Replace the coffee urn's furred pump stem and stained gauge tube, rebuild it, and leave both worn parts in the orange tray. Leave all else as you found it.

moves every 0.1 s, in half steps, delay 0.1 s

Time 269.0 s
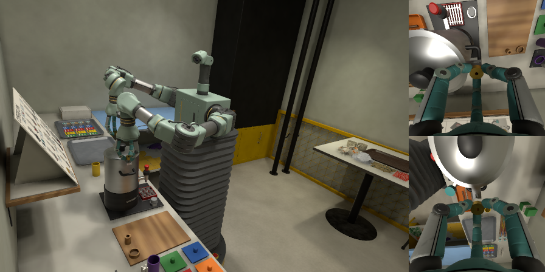C521 R407614541500600501400500503020t500483646i517509646m485509646e386557607 L435624499503600502586498449020t500518646i516491646m485491646e496583470

R502498504
hold
hold
R500498502
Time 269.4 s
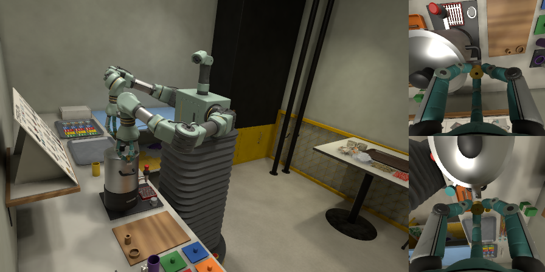C521 R407614541500600501400500503020t500483646i516509646m485508646e386557608 L435624499503600502586498449020t500518646i516491646m485491646e496583470

hold
hold
hold
R504506504498500500500
R506518504
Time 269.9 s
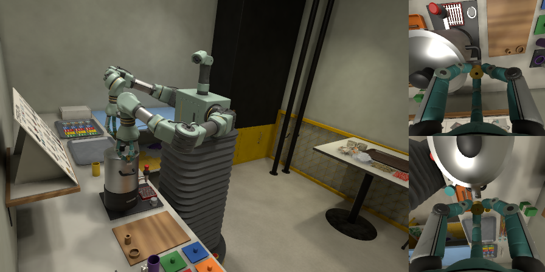C521 R407614541500600501400500503020t500483646i516509646m485508646e386557608 L435624499503600502586498449020t500518646i516491646m485491646e496583470

R506532504
R506540504498500500500
R504538502
R504528502
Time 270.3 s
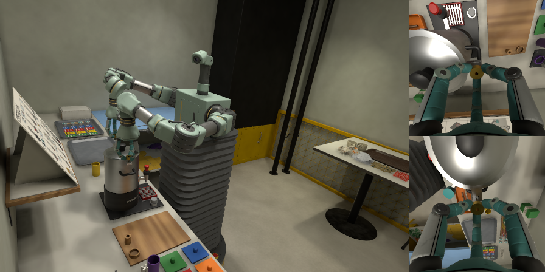C521 R408620541500600499400500503020t500483646i516509646m485508646e385561608 L435624499503600502586498449020t500518646i516491646m485491646e496583470

R502514502
hold
hold
hold
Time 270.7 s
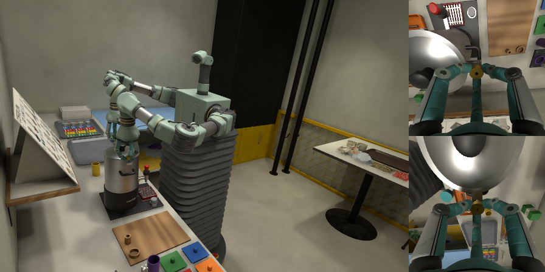C521 R408623541500600499400500503020t500483646i516509646m485508646e385563608 L435624499503600502586498449020t500518646i516491646m485491646e496583470

R502506502498500502500m519491490
R502512502
hold
R502506502
hold
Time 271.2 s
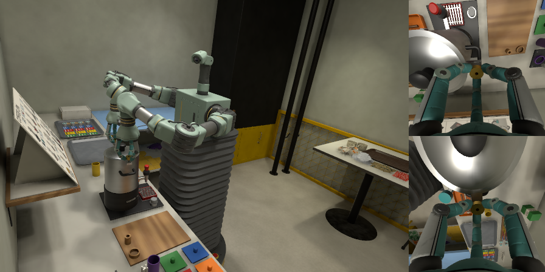C521 R408625541499600498400499503020t500483646i516509646m485509646e384564608 L435624499503600502586498449020t500518646i516491646m485491646e496583470

hold
hold
R502504502i480487487m520490489 L502502502
R502508502500506500500 L502506502500506500500
R502510502500534500500 L502506502500534500500
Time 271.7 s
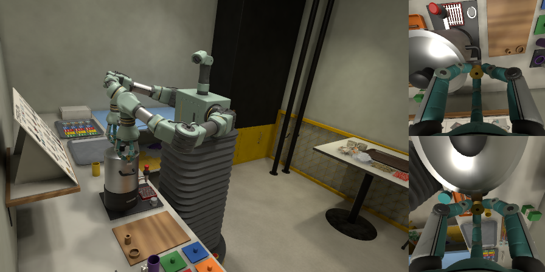C521 R408625541499600498400499503020t500483646i516509646m485509646e384564608 L435624499503600502586498449020t500518646i516491646m485491646e496583470

R502504502500570500500 L502502502500570500500
R502500502500608500500 L502498502500608500500
R502500502500636502500 L502498502500636500500t501486493i480513487
R502500502500650502500 L502498502500650500500
